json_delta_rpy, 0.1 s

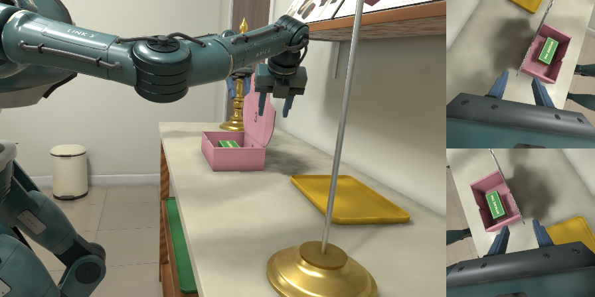R 627 -92 976, 13 54 -83, 97 -24 -1, 49. L 637 224 978, 10 -55 -83, -98 -20 1, 49. Base. Camera 299 -888 1096, 24 94 -25, 97 -24 6

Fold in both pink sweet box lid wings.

{"right": {"position": {"x": 0.0, "y": 4.8, "z": -7.3}}, "left": {"position": {"x": 0.2, "y": -4.6, "z": -7.4}, "rotation": {"roll": 0.2, "pitch": -0.1, "yaw": -0.3}}}
